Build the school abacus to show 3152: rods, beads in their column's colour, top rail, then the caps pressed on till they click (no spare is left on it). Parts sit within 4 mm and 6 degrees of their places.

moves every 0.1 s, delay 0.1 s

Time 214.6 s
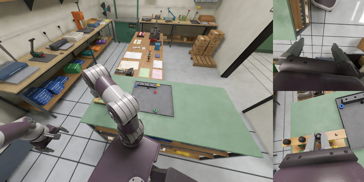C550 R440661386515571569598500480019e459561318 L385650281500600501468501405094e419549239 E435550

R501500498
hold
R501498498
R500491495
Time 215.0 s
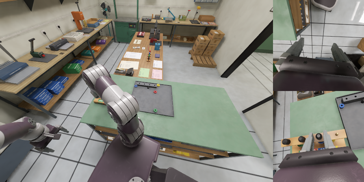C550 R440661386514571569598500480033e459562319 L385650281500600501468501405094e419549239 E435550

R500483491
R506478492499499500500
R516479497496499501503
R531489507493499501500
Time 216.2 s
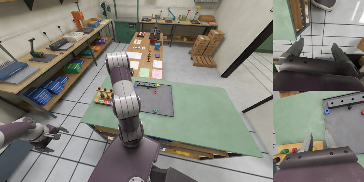C550 R476660400508586550599500484040e481553330 L385650281500600501468501405094e419549239 E435550

R547514522502498500500
R547516522505499499500
R547516522508499499500
R547517522510499498500
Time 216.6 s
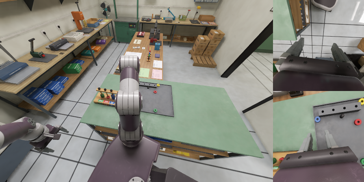C550 R495667409506585552599501487043e491562336 L385650281500600501468501405094e418549238 E435550

R547519521512499498500
R546520521513499498500
R545521519514499498500e516565484 Le500500501
R541522517513499498500e516557493 Le500500501
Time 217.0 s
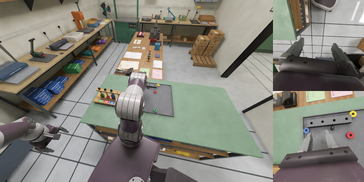C550 R514675419506577564599501489043e500584331 L385650281500600501468501405094e418549239 E435550

R537523516512500498500e515550499 Le501500501
R527522511509500498500e511541502 Le500500500
R515520505506500498500e506531501 Le500500500
R506512501e502518501
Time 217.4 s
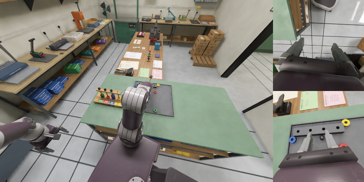C550 R529685426507566575599501490043e507604331 L385650281500600501468501405094e418549238 E435550

R501504500e500509501
Re499504500
hold
R500499499
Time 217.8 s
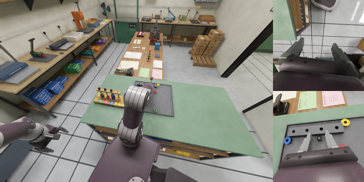C550 R531688427508564576599500490043e508608331 L385650281500600501468501405094e418549238 E435550

hold
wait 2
R499499500
hold
R500499499
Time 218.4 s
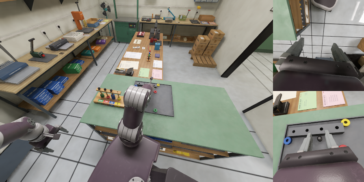C550 R531688427508564576599500490043e507608331 L385650281500600501468501405094e418549238 E435550

hold
hold
R500505500500502501490
R500512501500504501500
R500515501e500512505
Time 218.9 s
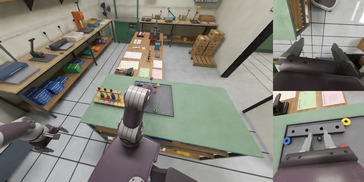C550 R531690427509564576599501488033e507609331 L385650281500600501468501405094e418549238 E435550

R500514499
R500509498500500500500
R500503498
hold
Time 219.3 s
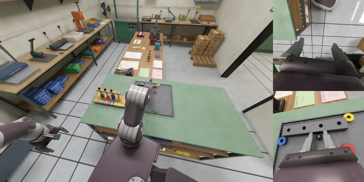C550 R531696427510564576599501486033e507614332 L385650281500600501468501405094e418549238 E435550

hold
R501499499500500500467
hold
hold
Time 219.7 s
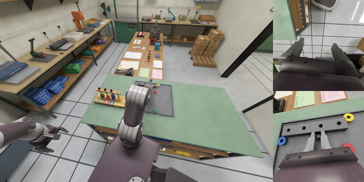C550 R531696427510564576599501486019e507614333 L385650281500600501468501405094e418549238 E435550

hold
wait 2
R500490499
R498479498e500476503 Le500499500
R490468493497500501500e497457504 Le500499500
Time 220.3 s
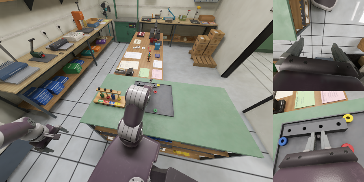C550 R531694427510564576599501486020e507613332 L385650281500600501468501405094e418549238 E435550

R481461487494501501500e492447501 Le501500501
R471463481490501502500e487443499 Le500501501
R463468477488500502500
R460473475487500502500
